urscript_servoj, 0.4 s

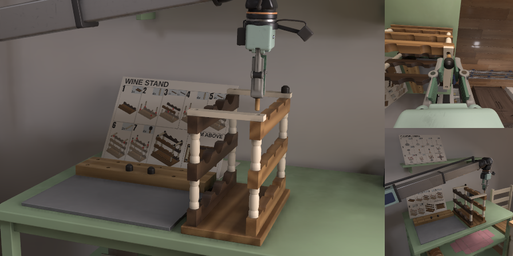R joints -1 100 287 287 0 -100 -4, 1066 18 1148, -1 0 -100, 9 -100 0, 20. Torso joints 707. Camera 1332 -1122 1336, -33 92 -23, 94 34 1
servoj([-0.0175, 1.7446, 0.287, 0.287, 0.0003, -1.7526, -0.0766])
rq_move(202)
set_torso([0.707])

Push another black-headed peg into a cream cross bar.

servoj([-0.0182, 1.7251, 0.286, 0.286, 0.0004, -1.7333, -0.0759])
rq_move(255)
